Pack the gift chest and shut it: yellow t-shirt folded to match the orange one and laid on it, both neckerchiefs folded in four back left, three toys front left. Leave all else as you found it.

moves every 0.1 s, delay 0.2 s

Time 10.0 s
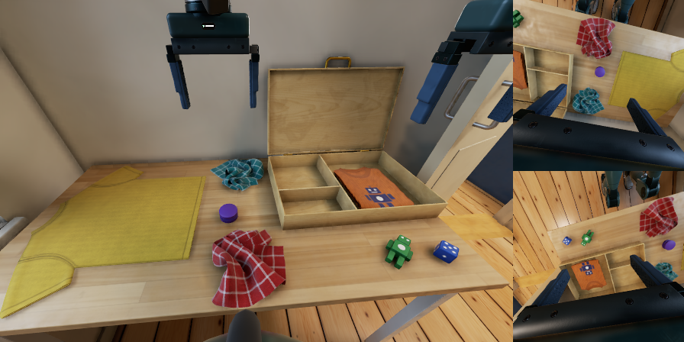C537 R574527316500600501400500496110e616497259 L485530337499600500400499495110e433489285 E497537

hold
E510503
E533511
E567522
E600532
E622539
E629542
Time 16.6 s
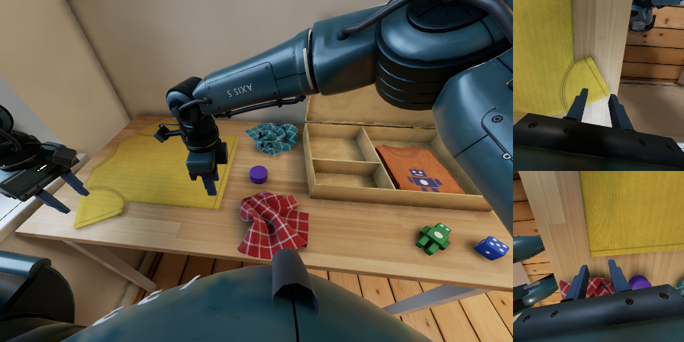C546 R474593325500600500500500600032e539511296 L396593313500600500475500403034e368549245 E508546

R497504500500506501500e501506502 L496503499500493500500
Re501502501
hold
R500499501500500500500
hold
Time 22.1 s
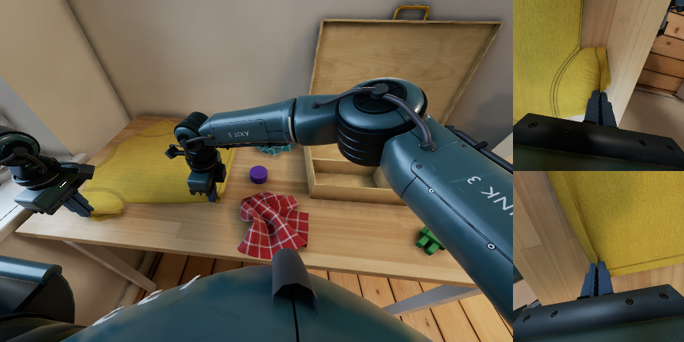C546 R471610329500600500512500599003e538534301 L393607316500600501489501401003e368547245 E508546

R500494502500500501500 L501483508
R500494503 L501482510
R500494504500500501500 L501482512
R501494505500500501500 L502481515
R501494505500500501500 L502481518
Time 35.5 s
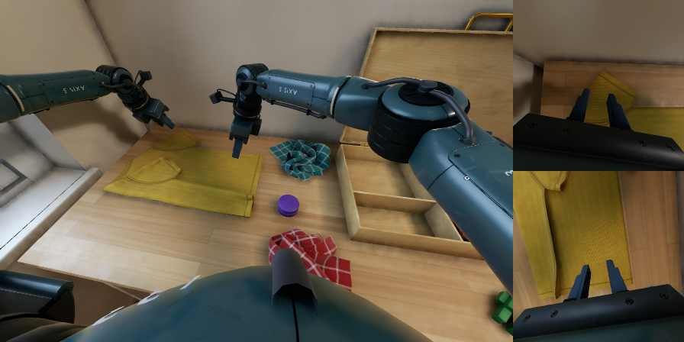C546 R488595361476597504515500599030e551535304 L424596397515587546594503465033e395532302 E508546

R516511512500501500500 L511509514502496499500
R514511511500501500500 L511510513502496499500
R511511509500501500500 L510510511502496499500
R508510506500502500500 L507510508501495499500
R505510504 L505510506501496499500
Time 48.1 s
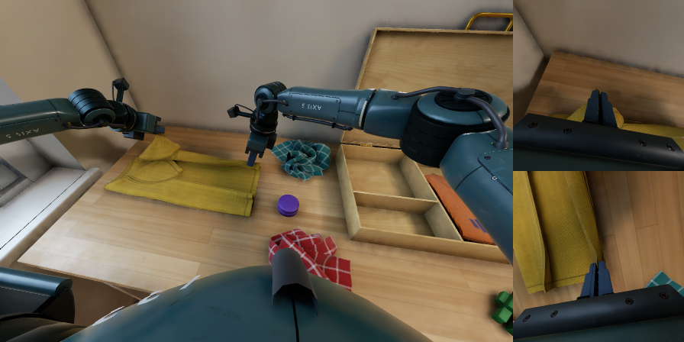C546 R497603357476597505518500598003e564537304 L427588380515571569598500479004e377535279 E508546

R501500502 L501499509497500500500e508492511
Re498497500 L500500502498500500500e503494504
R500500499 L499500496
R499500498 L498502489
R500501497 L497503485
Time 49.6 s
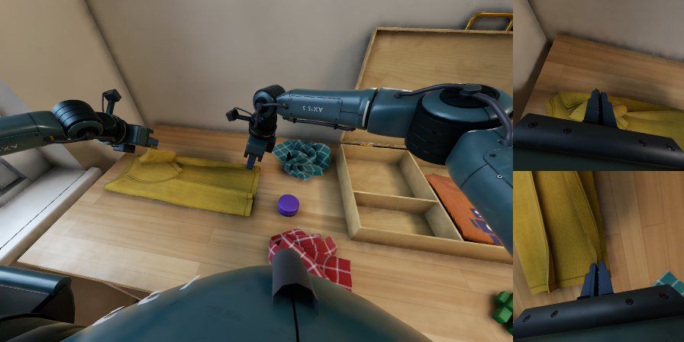C546 R496603354476597505518500598003e565536304 L424592367514574566598500479004e373537271 E508546

R500504496 L497512484503500499500
R500504496 L497513484503500500500
R499504497 L497513485503500500500
R499503497 L498513486503501499500
R499503497 L498511488503500499500
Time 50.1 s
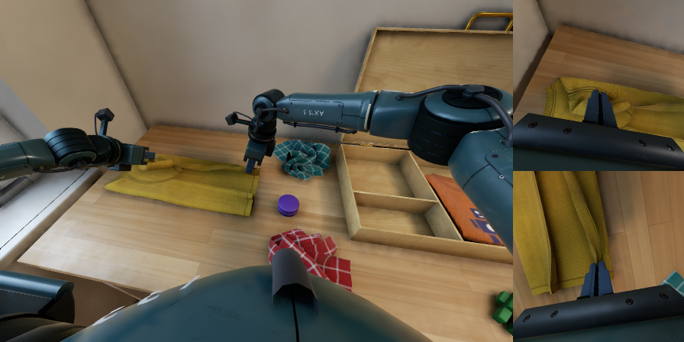C546 R496605352476597505518500598003e566536304 L422598359515569571598500479004e370540263 E508546

R500503497 L498509491503500499500
R500503498 L499507493503500499500
L499505495502500500500
L500502498501500500500
hold
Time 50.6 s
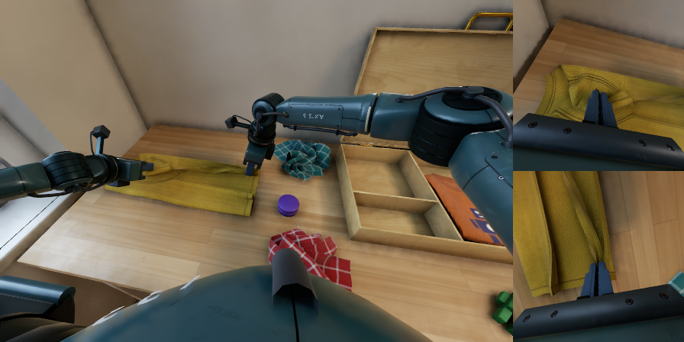C546 R496607351476597505518500598003e567537304 L421603354516565574598500479004e369542257 E508546

hold
hold
L500500500
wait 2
R499500498500500500510 L499500499500500500507
R499500497500500500517 L499500499500500500518
R499499495 L500500498
R499498494500500500512 L500499497500500500514
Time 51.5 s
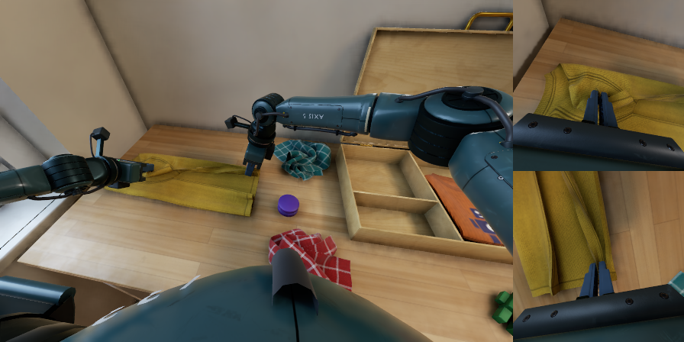C546 R495607350476597505518500598009e567537304 L421603353516565575598500479009e369542256 E508546

R499498494 L500499497
R499497495 L500498498
R500496496500500498500 L500498500495497500500
R501494496499500497500 L501496501490495500500
R501491495499500497500 L502494503487494501500
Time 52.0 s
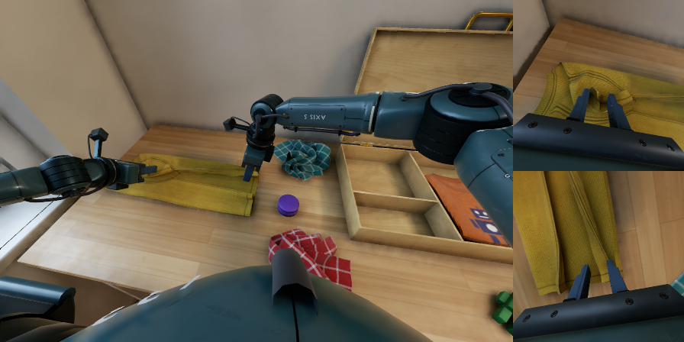C546 R495606348476597505518500598030e568535303 L421603352516565575598500479032e368542255 E508546

R501488495499500497500 L502492504487493501500
R502485496499500497500 L503491504487493500500
R503483496500500497500 L503490505487494500500
R504483496500500497500 L503489505487494501500
R504482496499500497500 L503488506487493501500e510487525
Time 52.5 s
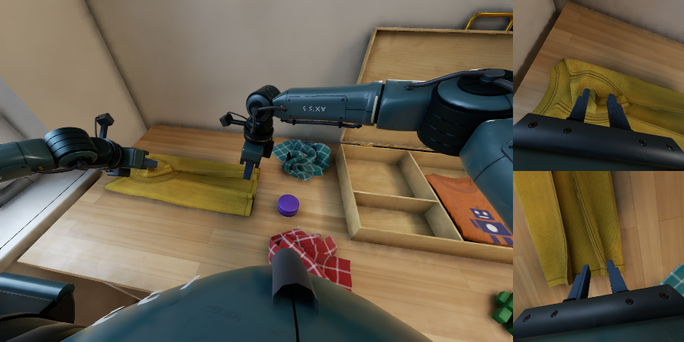C546 R495600345481598503518500598030e567531303 L422599353508579561600497491032e370540263 E508546

R504483496499500497500 L503489505487493501500
R504484497499500497500 L503489505487493500500
R504486497499500497500 L502491504487494500500
R503488498500500497500 L502492505488494501500
R502491498500500497500 L502494503488494501500
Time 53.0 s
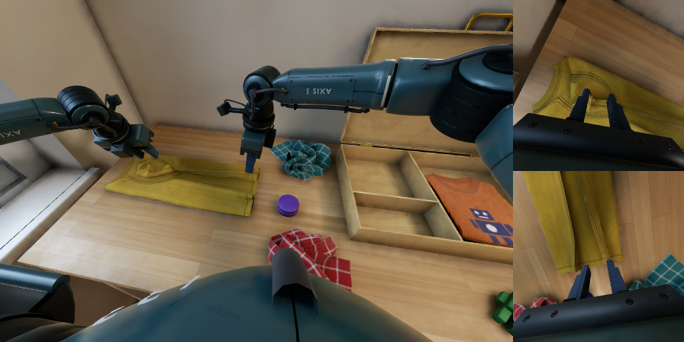C546 R498592343487599503518500598030e567525302 L423594356501591540600497503032e375535276 E508546

R501495499499500497500 L501496502488494500500
R500497500 L500498501492496500500
hold
hold
hold
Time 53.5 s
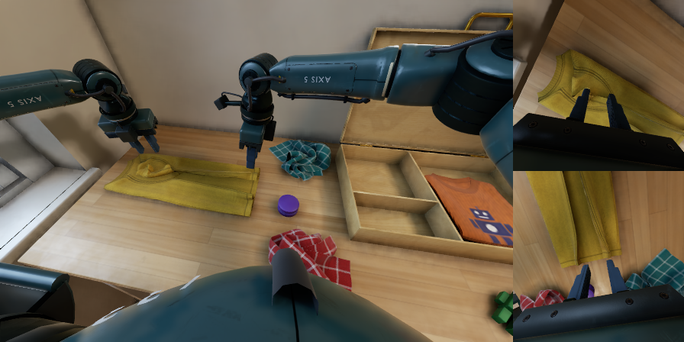C546 R498587342491600502518500598030e566522302 L424591357497598521599500513032e381531286 E508546

R500501501500508500500 L500501501499500500500
R500501502499516499503 L500501502498500500500
R499501502499519499500 L500501503498500500500
R498502503499519499500 L500501504498500499500
R498503504499519499500 L499501505498500499500
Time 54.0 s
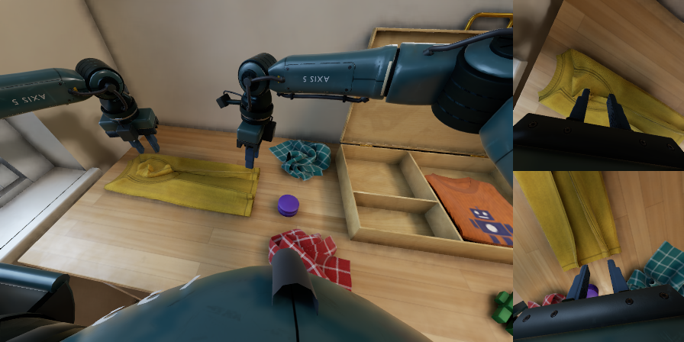C546 R498588343492600502533501594033e565522302 L424591358497598519599500514032e382531286 E508546

R498504505499519499500 L499502506498500500500
R498504506499519499500 L499503506498500500500
R498504507499519499503 L499503506498500500500
R497505508500519499500 L499503506498500500500
R497505508500519500500 L499503506497500500500
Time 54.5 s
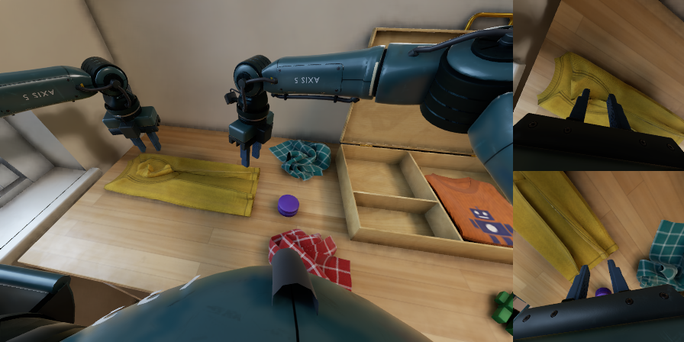C546 R497589345495600502563502577033e562522302 L424592361498599515599500514032e384531289 E508546

R497505508499519500500 L500503506
R497506508499519499503 L500503505498500499500
R496506508499519499500 L499503504498500499500
R496507508499519499500 L499504503498500500500
R497507508499519499500 L500505502
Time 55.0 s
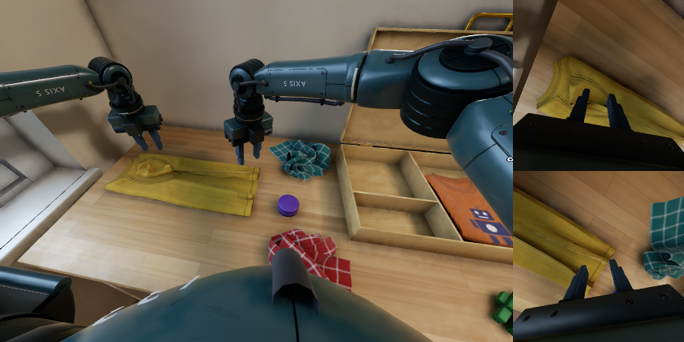C546 R496592350497600502586502551039e556524302 L423594363499599510599500514032e386531293 E508546

R498507508500519499503 L500505502
R498507507500519499500 L500506502
R498508506499519499500 L500507501
R498508505499519500500 L500508501
R499507505499519500500 L500509501
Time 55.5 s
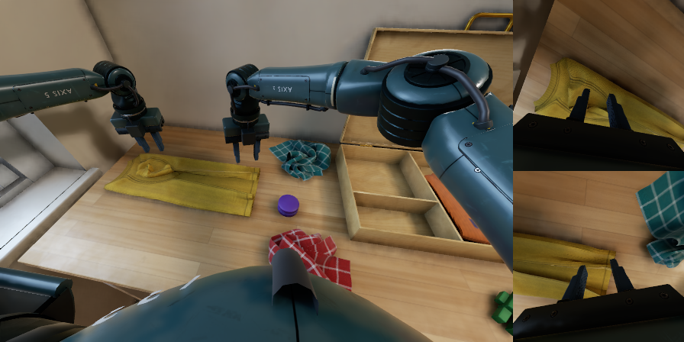C546 R494596354499600502599501517042e550527303 L423597365499600509599500514032e388531295 E508546

R499507505499519499500 L500509501
R499509503499518499503 L500509500
R500510502500511499500 L499508500e501499501
R500511502 L500508500
R500513502 L500507501
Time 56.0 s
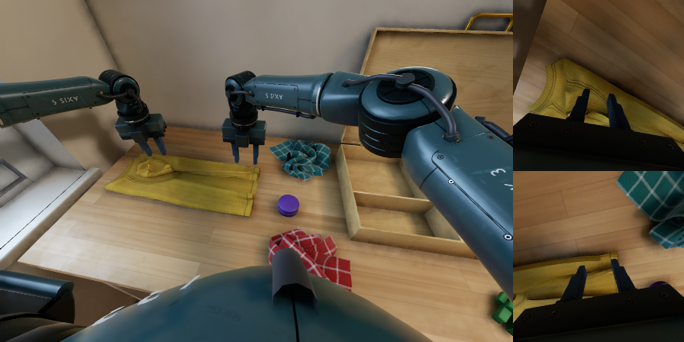C546 R494600356500600500599500484045e545531302 L423602365499600509599500514032e388533295 E508546

R500514501500500500500 L500507501
R501512501 L500505501
R500509501 L500503500
R500505499500500500497 L500502497
R499502496500500500509 L501502494
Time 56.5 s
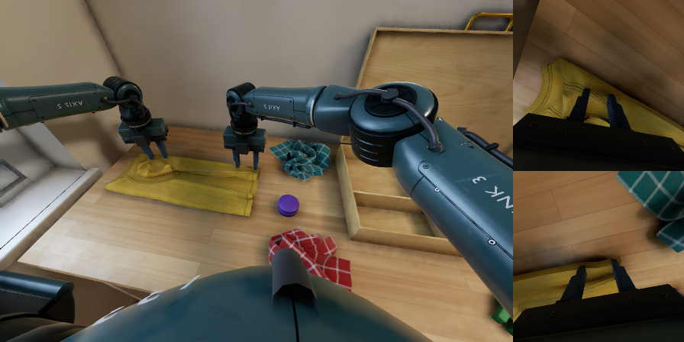C546 R494607357500600500598500482045e543535302 L423605365499600509599500514032e389533296 E508546

R499501493e504492500 L501501490
R498500491 L502501487
R498500490 L502501484
R498501489 L502501483499500500500
R498500489 L502501482
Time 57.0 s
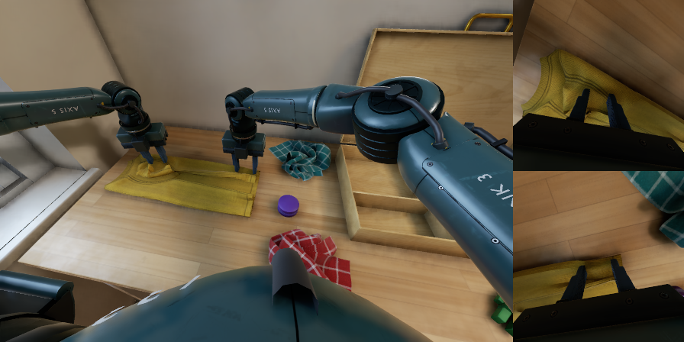C546 R493608354500600500598500482044e544534303 L424606361498600509599500514032e387534294 E508546

R497500489 L503501483
R498500489 L503501483
R498500490 L502501483
R498500491 L503501483
R498501491 L503501483
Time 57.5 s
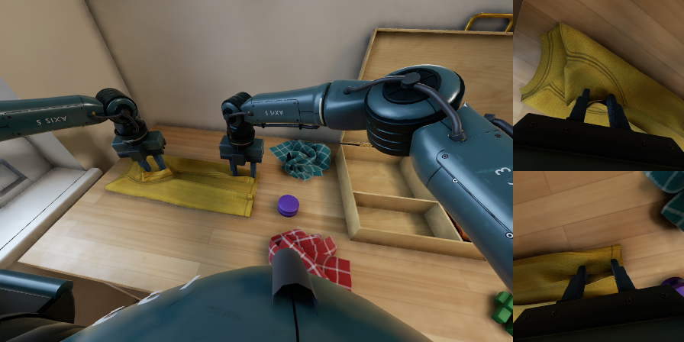C546 R492608348501600500598500482044e547531303 L425606351498600509599500514032e383534288 E508546

R498501490 L503501482
R498501490 L503501482
R498500491 L503501484
R499500492 L502501485
R498500492 L501501488
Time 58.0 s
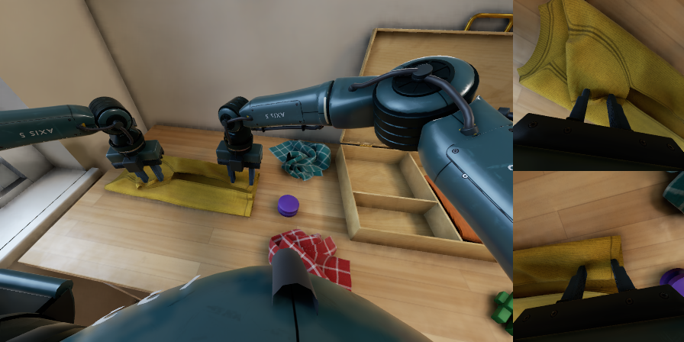C546 R491609343500600500598500482044e549529303 L426607342498600509599500514032e379535283 E508546

R498500492 L500500490
R499498492 L499497493
R499494492 L498493495
R499489492 L497487496
R499486492 L496483496
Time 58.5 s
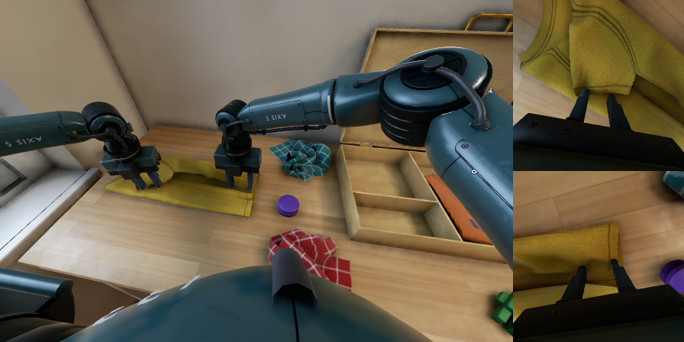C546 R490608339500600500598500482044e550527303 L426606337498600509599500514032e377536279 E508546

R500484492 L496479496
R501482493 L495477497
R501482494 L495478498
R500484494 L496480499
R500489495 L497485499
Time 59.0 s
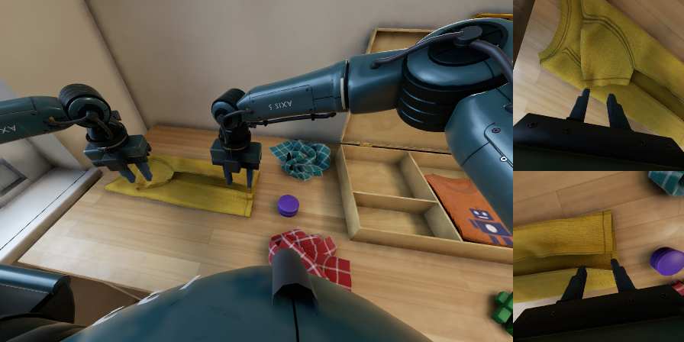C546 R490600335500600500598500482044e552521302 L424596335498600509599500514032e375535275 E508546

R500492498 L498490499
R500496499 L499495500
hold
L500500500
hold
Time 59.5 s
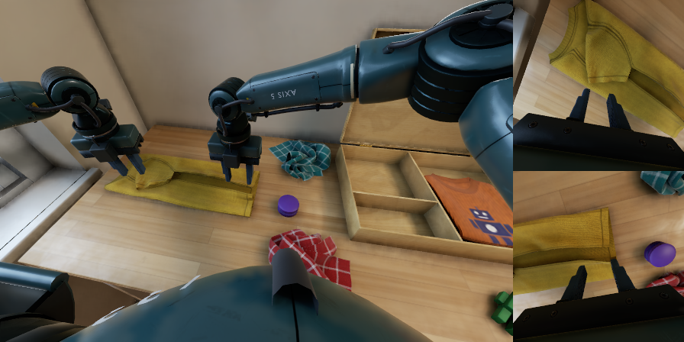C546 R490595333500600500598500482044e554517301 L423590335498600509599501514032e374535273 E508546

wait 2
R500502497
R499504493 L500500500500500499500
R499507489
R498509486
R498512484
R498513484
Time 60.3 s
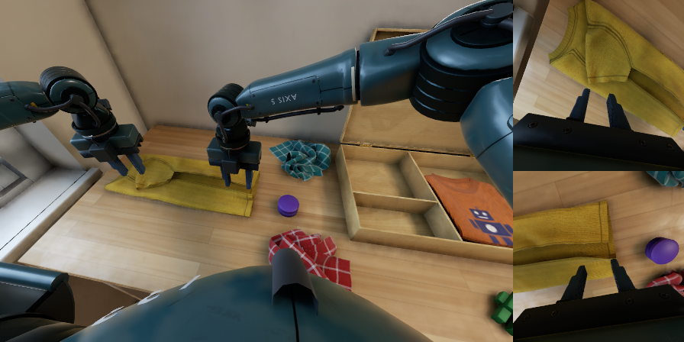C546 R490597329500600500598500482044e554517301 L423590335499600509599500514032e374535273 E508546

R499512487
R499511491
R499511496
R500511498
R500510500
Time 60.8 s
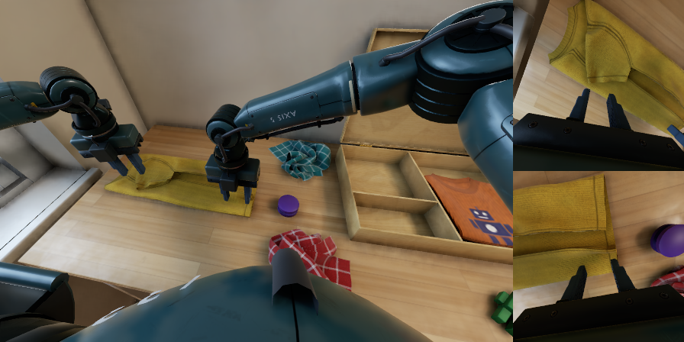C546 R489604323500600500598500482044e553518301 L423590335499600509599500514032e374535273 E508546

R500508500
R500504502
R501502504
R501501506
R502501508
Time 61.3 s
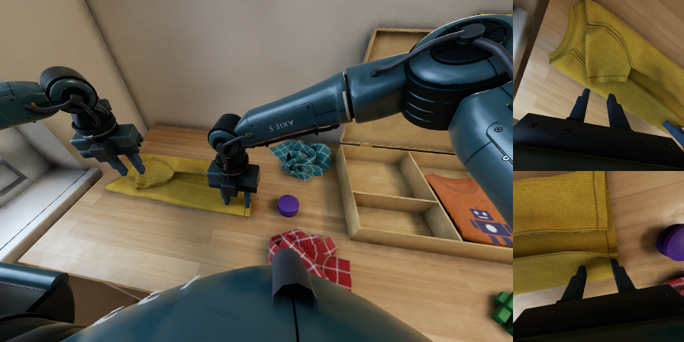C546 R489607323500600500598500482044e553520301 L423590335499600509599500514032e374535273 E508546

R502500510
R503500512
R503500512
R503501512
R502501512
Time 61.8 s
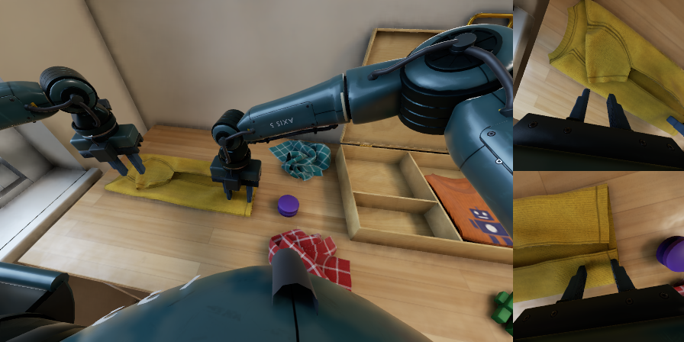C546 R490608328500600500598500482044e553522302 L423590335499600509599500514032e374535273 E508546

R501500512500500500497
R500498511501500500500 L498501500503503500500
R498496510502500500496 L496501501507505500500
R494493511503500500500 L493502501509506500500
R490491513502500500504 L490503502509507500500
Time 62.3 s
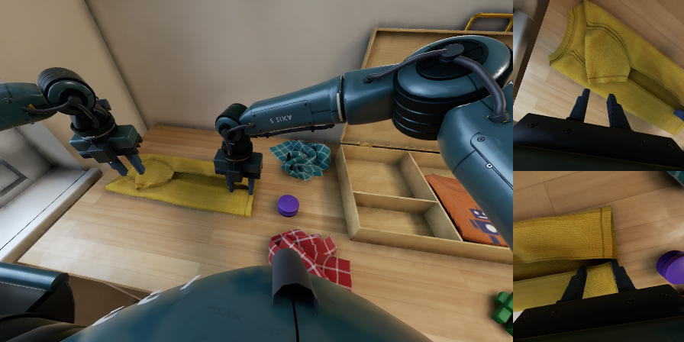C546 R491608334500600500598500482044e552524302 L422590335499599512599499511032e373535272 E508546

R487488514502500500500 L487504503508507500500
R485487514502500499500 L485505503508507500500
R484486514502500499500 L483505503509507499500
R483485513502500500496 L483505503509506499500
R483485513503500500500 L483505503508506500500
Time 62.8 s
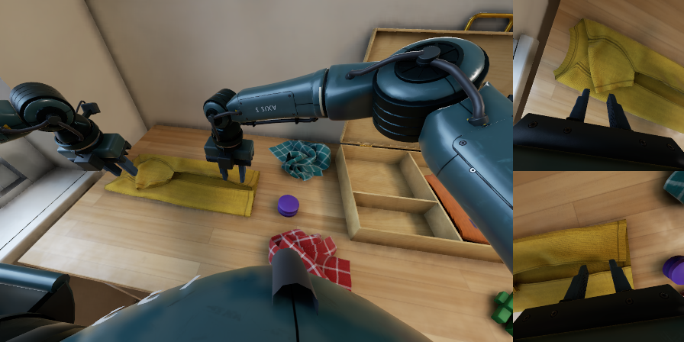C546 R485602341501600504598499482038e546525302 L416592336502596527600499498032e370539262 E508546

R485486512 L484505503508507500500
R486488510502500500500 L486504503509507500500e499510478
R488490508502500500496 L488503502509506500497e499512479
R490492506502500500500e490507498 L492502502509506499500
R494495504502500500500e497510501 L494502501508506499500
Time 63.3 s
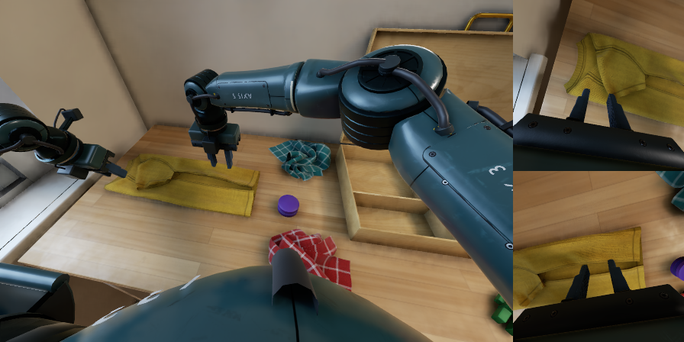C546 R477594347501600508598500482031e536526299 L408594338507591541599499486032e368543250 E508546

R497498502e499507501 L497501501505504500500
R499499502501500500500
hold
hold
hold
hold
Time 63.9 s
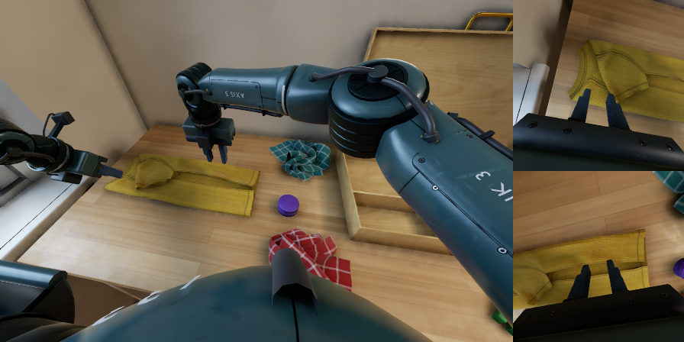C546 R474592349502599510598500482030e533528299 L406595338510587549598500479029e368546243 E508546

R501500500 L501500500
R502500500 L502500500 B500500501
R503500500 L503500501500501500500 B500500502
R504500500500501500500 L503500502 B499501504
R506500501 L505500503500501500500 B499501505
R507500501500501500500 L506500504 B500502506
R508500501500502500500 L508500505500501500500 B500502507
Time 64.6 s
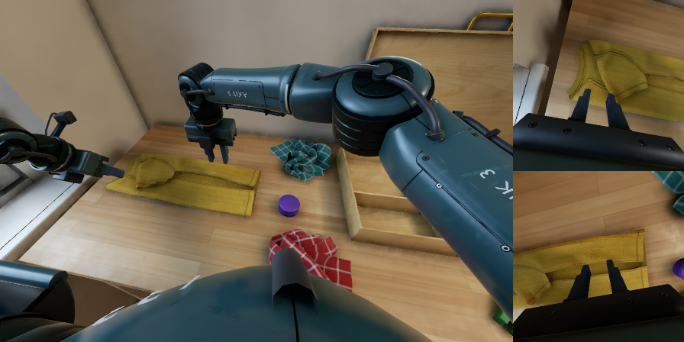C546 R475592349502599510598500482030e534528299 L407595338511587549598500478029e368546244 E508546

R509500501 L509500505500502500500 B500502508
R511500501500502500500 L509500505500502500500 B500502509
R513500502500502500500 L511500506500502500500 B500503510
R513501502500502499500 L512501507500502500500 B500504511
R514500501500502499500 L514500507500503500500 B500504512
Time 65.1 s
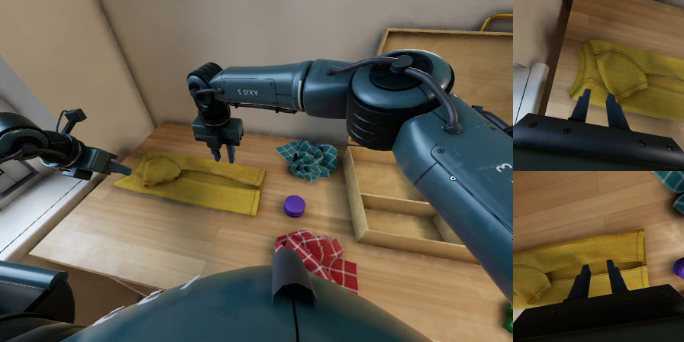C546 R480592350502599510598500479030e539527301 L411595341512587549597500476029e368544249 E508546

R516500501500503500500 L515500507500503500500 B500504514
R518500501500503500500 L517499508500503500500 B500504515
R518500500500503500500 L517499508500503500500 B500504515
R519500500500503500500 L518500509500503500500 B499504516
R520500501500504500500 L520500509500503500500 B499504517
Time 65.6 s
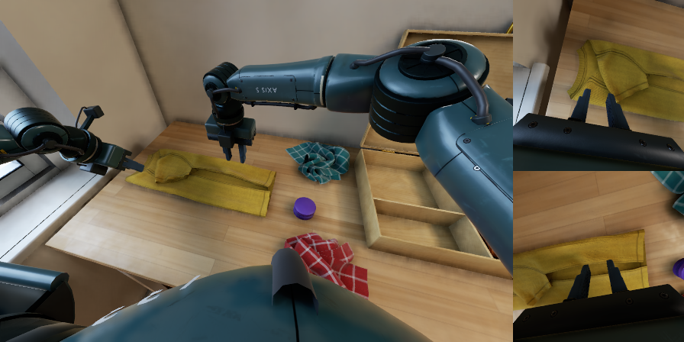C546 R488592350503599510597500474030e547525302 L419595345514587548596500471029e369541256 E508546

R521500501500504500500 L521500509500504500500 B500505518
R522500500500504500500 L521500509500504500500 B500505519
R523500500500504500500 L522500509500504500500 B500506520
R524500499500504500500 L524499509500504500500 B500506521
R524500499499504500500 L525500509500504500500e510490523 B500506521
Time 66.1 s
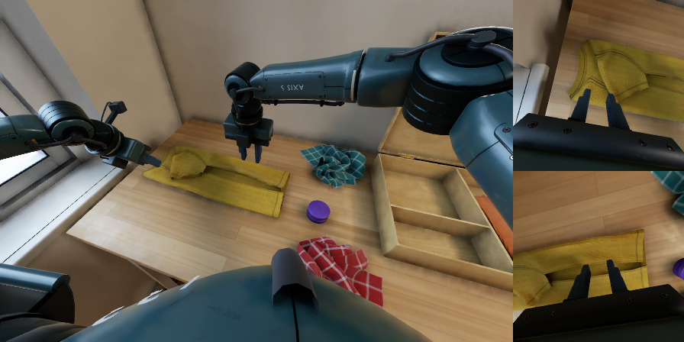C546 R499592350503599510595500468030e557522302 L429595349517587547594500465029e371538267 E508546

R525500498499504500500 L525500509500504500500 B499506522
R526499497500504500500 L526499509501504500500 B499506523
R527500497500504500500 L527500508500505500500 B499506523
R527501497500505500500 L528500508500505500500 B500506524
R527500497500505500500 L529500508500505500500 B500507524
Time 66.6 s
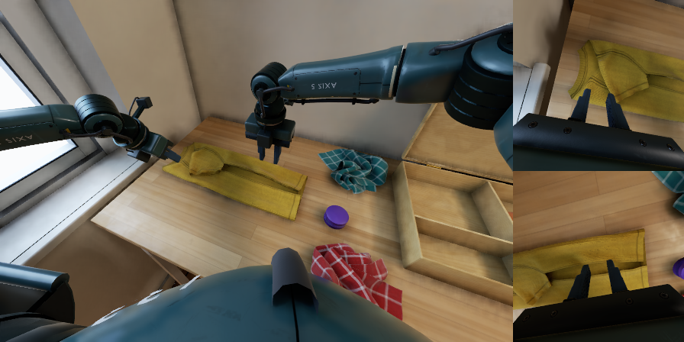C546 R512592350504599510592500461030e568520301 L442595354521587545591500458029e377534279 E508546

R528499496500505499500 L529500507500505500500 B500507524
R529500495500505499500 L529500507500505500500 B499507524
R529500495500505500500 L530499507500504500500e519493522 B499507525
R528500494499505500500 L531500506500505500500e519493521 B500507526
R529500493499505500500 L531500506500505499500e520495520 B500507526
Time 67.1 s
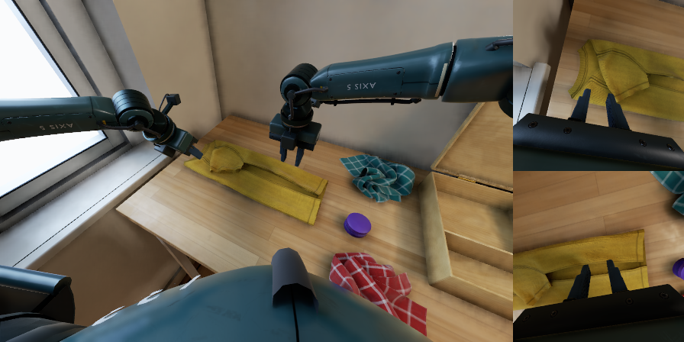C546 R527592347505599510588500453030e581518297 L458595358525587543586500450029e385531291 E508546

R529500493500505500500 L531500505500505499500e519496518 B500507525
R529500492500505500500 L531500504500505500500 B499507525
R528500492500505500500 L531499504501505500500 B499507526
R528501492500505500500 L531500503500505500500 B499507526
R528500491500505500500 L531500503500505500500 B500507526
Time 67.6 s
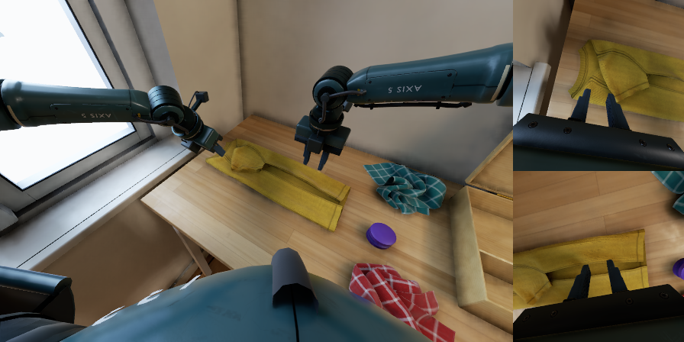C546 R542592344506599509583500445030e593516292 L475595361529587540582500442029e396529302 E508546

R528500490500505500500 L532500502500505500500 B500507525
R527500490499505500500 L532500501500505500500 B500507525
R527500490499505500500 L531500501500505500500e522498512 B499507525
R526500489500505499500 L530499501501505500500e523496511 B499506525
R526499489500505499500 L530499500501505500500 B500506524
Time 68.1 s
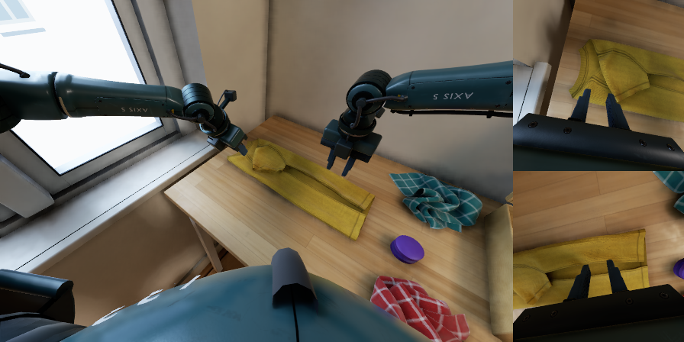C546 R557593339506599508578500437030e605516284 L491595362532587538576500435029e408529310 E508546

R525500489500504500500e516497483 L529499499500505500500 B500507524
R525501489500504500500 L528501499500504500500 B500507523
R523499488500505500500 L528500498500504500500 B499506523
R523500488500505500500 L528500498500504500500 B499506522
R522500488500504500500 L527500498500505500500 B500506522
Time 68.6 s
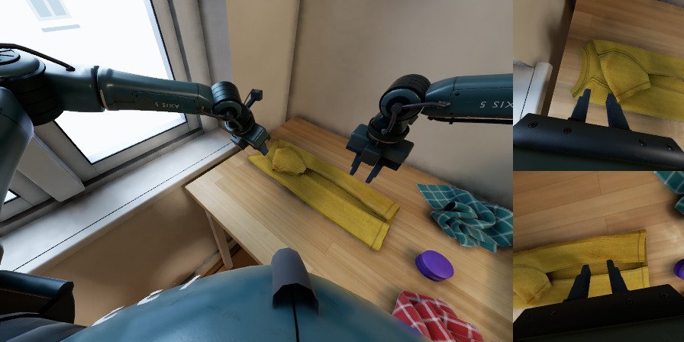C546 R571593333507599508573500431030e614515275 L507595362535587535570500429029e420528315 E508546

R521500488499504500500 L525500497500504499500 B500506521
R521500489499504500500 L525500497500504499500 B500506521
R520500489500504500500 L524500497500504500500 B499505520
R518500489500504500500 L523500497500504500500 B500505519
R517500488500504500500 L522500496500503500500 B500505518
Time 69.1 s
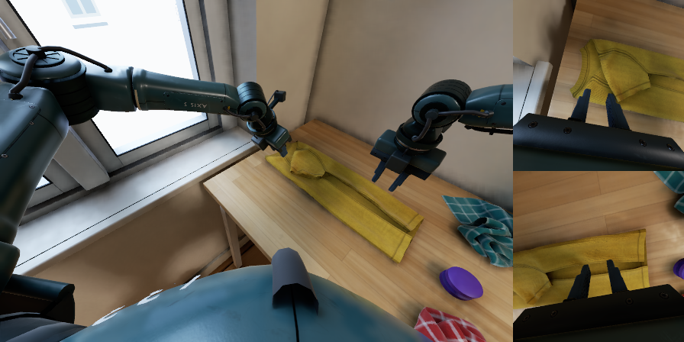C546 R582593327508599507567500425030e622517266 L521595360538587532564500423029e431530319 E508546

R516500489500503499500 L521499496501503500500e519499502 B500505517
R516500490500503499500 L519500496501503500500e517497501 B499504516
R515500490500503500500 L518499497500503500500 B499504515
R514500491500503500500 L517500497500503500500 B500504514
R512500491500502500500 L516500496500503500500 B500504513
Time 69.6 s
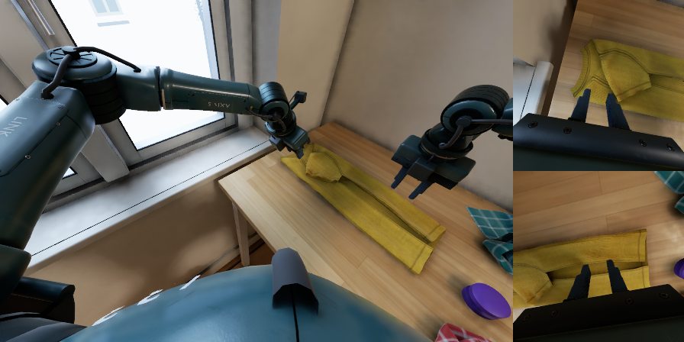C546 R591592321509599507562500421030e627519257 L533595358540587530559500419029e441530320 E508546

R511500492500502500500 L515500496500503500500 B500503512
R510500492500502500500 L513500497500502500500 B500503511
R509500493500502500500e503501491 L512500497500502500500 B500503510
R508500494499502500500e502500493 L510500498 B500503509
R507499495e503501492 L509500497500501500500 B500502508
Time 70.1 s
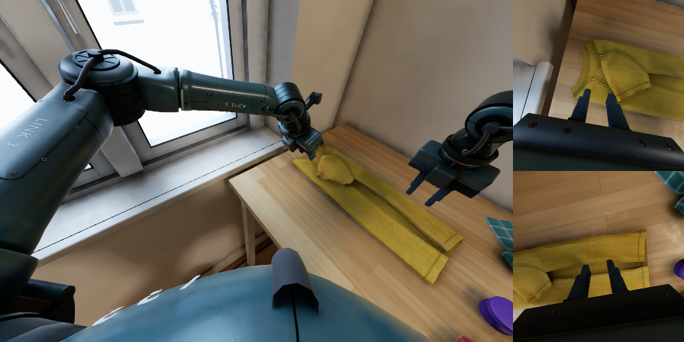C546 R598592316509599506558500419030e630522250 L541595356541587528555500417029e448531320 E508546

R506500495500501500500 L508500498500501500500 B500502507
R505500496 L507500498 B500501506
R504500497500501500500 L505500498500501499500 B500501504
R503500498500501500500 L504500499 B500501503
L502500500500501500500
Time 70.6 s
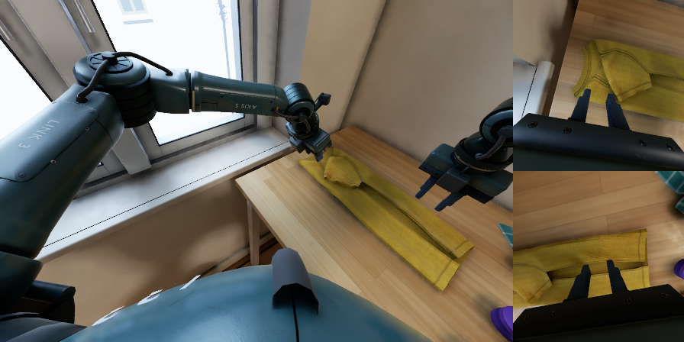C546 R601592313509599506556500417030e632523246 L545595355542587527553500415029e452532320 E508546

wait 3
R500500500
hold
hold
R499500503
R497500507e498501508
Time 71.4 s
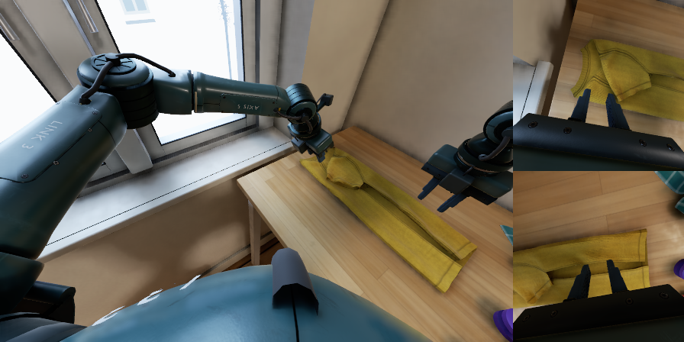C546 R602592313509599506556500417030e632523245 L546595355543587526552500415029e452532320 E508546

R495500513e497503513 L500501501
R494500517e495504518 L499502502
R492500522500501499500e493502522 L499503502
R490500527 L499502502
R488501531 L499503503
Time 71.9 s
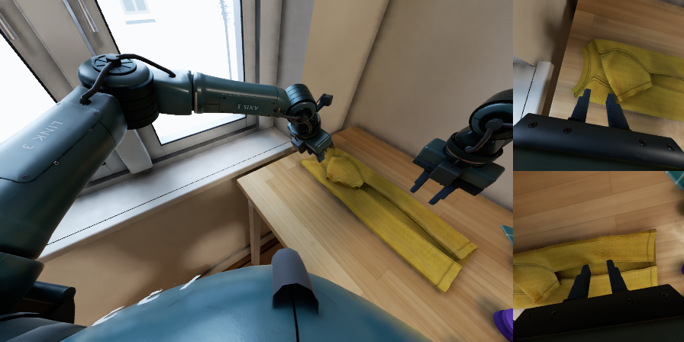C546 R600592319509599506555500417030e631524250 L546595355542587526552500415029e452532320 E508546

R487500532501500500500 L499503503
R486500533 L499503503
R486500535 L499503502
R486500534 L498504503500501500500
R486500533 L498504504
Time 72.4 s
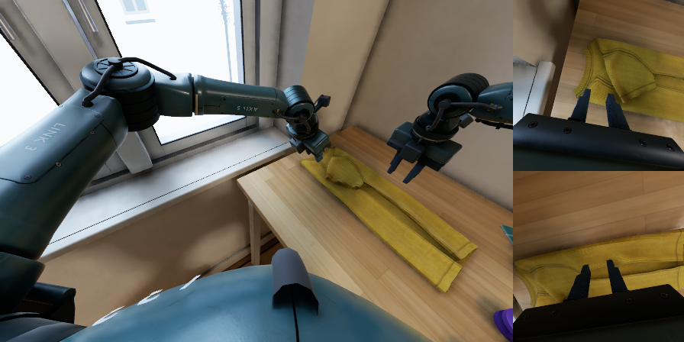C546 R593592336510599506555500416030e623523266 L546597357542587526552500415029e452533320 E508546

R486500531 L499503504
R486501529501501499500 L499503503
R486502527 L499504503
R485503527501500500500 L498504503
R485507528 L498503503
